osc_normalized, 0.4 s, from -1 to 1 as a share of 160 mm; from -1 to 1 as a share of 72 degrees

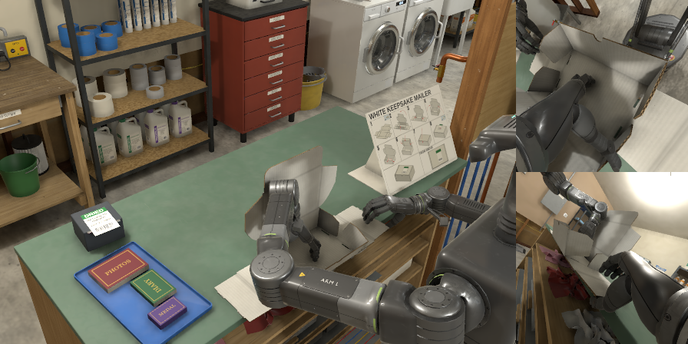R 444 -248 877, 38 63 -68, 35 58 73, 53, tips 15 12 124, 21 81 125, 4 81 125, -12 81 121, -27 83 109. L 510 75 894, 20 35 -92, 43 81 40, 96, tips 15 36 106, 21 -130 107, 4 -130 108, -13 -131 104, -31 -125 83. Base. Camera -196 867 1869, 61 -58 -54, -68 -73 1

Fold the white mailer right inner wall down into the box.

[0.023, 0.106, 0.372, 0.000, 0.000, 0.017, -0.11, 0.000, 0.000, 0.000, 0.000, 0.000, 0.000, 0.000, 0.000, 0.000, 0.000, 0.000, 0.000, 0.000, 0.000, 0.000, 0.000, 0.000, 0.000, 0.000, 0.000, 0.000, -1.00, 0.000, 0.000, 0.000, 0.000, 0.000, 0.000, 0.001, -0.005, 0.008, 0.000, 0.000, 0.000, 0.000, 0.000, 0.000, 0.000, 0.000, 0.000]
